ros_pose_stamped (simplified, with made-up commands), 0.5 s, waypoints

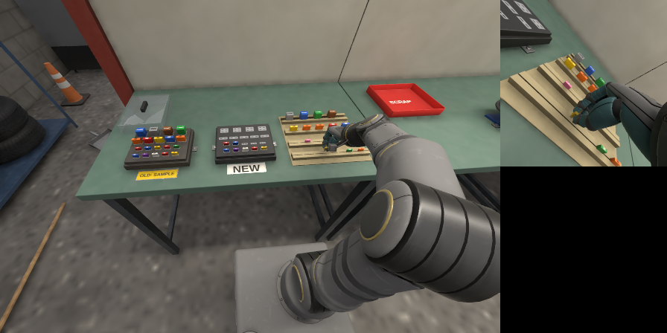R 443 -152 43, 10 0 -99, 99 0 10, 1, tips 13 33 104, 21 46 106, 5 47 105. Base. Camera 15 152 505, 62 -5 -78, -8 -100 0
pose: {position: {x: 0.4431, y: -0.1517, z: 0.0433}, orientation: {x: 0.706, y: 0.706, z: 0.035, w: 0.037}}
gripper: {position: 0.0007}
thumb: {thumb_x: 0.0126, thumb_y: 0.0330, thumb_z: 0.1045}
index: {index_x: 0.0206, index_y: 0.0459, index_z: 0.1056}
middle: {middle_x: 0.0049, middle_y: 0.0467, middle_z: 0.1053}
base: {forward: 0.0000, left: 0.0000, turn_left: 0.000}

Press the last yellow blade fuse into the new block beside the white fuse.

pose: {position: {x: 0.4578, y: -0.0633, z: 0.0857}, orientation: {x: 0.706, y: 0.706, z: 0.035, w: 0.038}}
gripper: {position: 0.0000}
thumb: {thumb_x: 0.0145, thumb_y: 0.0455, thumb_z: 0.0996}
index: {index_x: 0.0191, index_y: 0.0395, index_z: 0.1033}
middle: {middle_x: 0.0045, middle_y: 0.0412, middle_z: 0.1026}
base: {forward: 0.0002, left: 0.0000, turn_left: 0.000}
